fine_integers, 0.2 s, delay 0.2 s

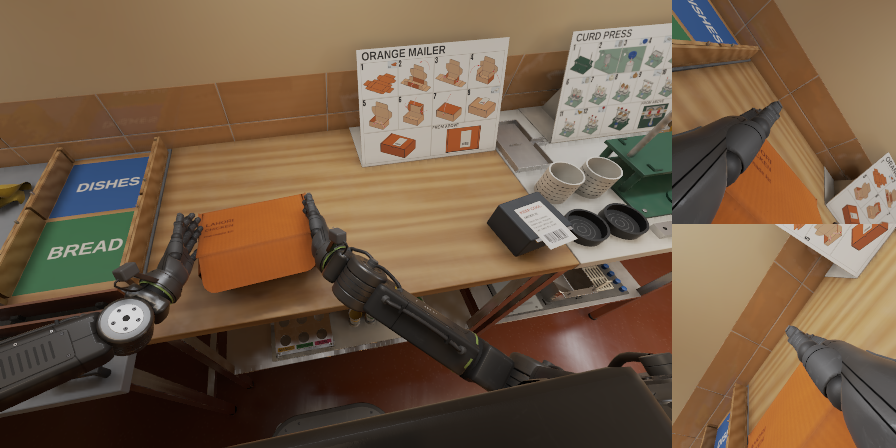R 484 30 159, 44 90 0, 85 -42 -33, 26, tips 47 87 63, 23 122 80, 4 129 86, -12 122 82, -34 102 73. L 479 156 158, 48 -88 1, -83 -45 34, 25, tips 47 -87 62, 22 -120 81, 4 -129 86, -14 -123 81, -40 -99 75. Base. Head -10 54. Camera 124 -12 623, 58 -10 -81, -17 -98 0
48399,3042,15903,-16027,-6549,-13012,2616,4675,8695,6276,2278,12217,7966,397,12926,8564,-1174,12156,8181,-3429,10243,7252,47894,15587,15847,16179,-6170,13249,2473,4676,-8722,6236,2229,-12032,8098,351,-12879,8573,-1366,-12286,8072,-3956,-9881,7499,0,0,0,-1739,9426

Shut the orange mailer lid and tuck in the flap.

48365,3351,15810,-15874,-6436,-12901,2607,4681,8692,6276,2315,12196,7946,396,12928,8574,-2340,11641,8611,-2900,10144,7336,47943,15387,15884,16066,-6140,13211,2507,4631,-8687,6239,2225,-11981,8156,352,-12815,8622,-1677,-12103,8141,-3257,-9957,7555,-11,3,3,-1741,9425
